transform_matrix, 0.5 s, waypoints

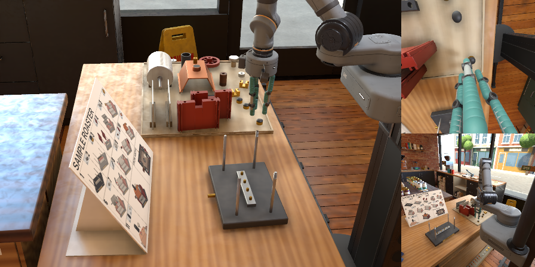R 389 -137 72, 0 0 -100, -80 -60 0, 33. Base. Camera 740 1237 877, -10 -83 -54, -99 11 2
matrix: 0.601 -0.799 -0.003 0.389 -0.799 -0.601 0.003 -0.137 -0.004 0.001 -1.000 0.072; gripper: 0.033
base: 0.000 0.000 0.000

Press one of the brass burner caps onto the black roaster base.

matrix: 0.494 -0.869 -0.001 0.377 -0.869 -0.494 0.001 -0.142 -0.002 0.000 -1.000 0.068; gripper: 0.029
